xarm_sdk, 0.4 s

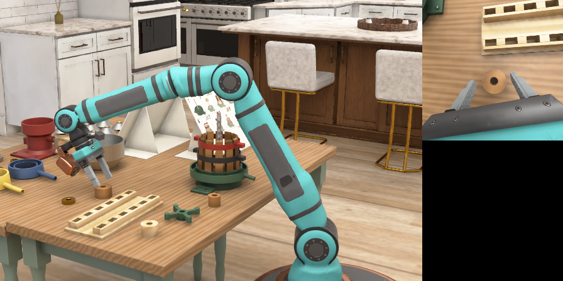R 744 180 60, -47 -3 -88, -6 100 0, 76. Camera -358 1987 798, 35 -89 -28, -93 -37 0
arm.set_servo_cartesian([744.1, 180.0, 60.0, -179.7, -28.3, -176.9])
arm.set_gripper_position(586)

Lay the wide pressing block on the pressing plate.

arm.set_servo_cartesian([743.6, 179.5, 33.5, -179.8, -27.9, -177.4])
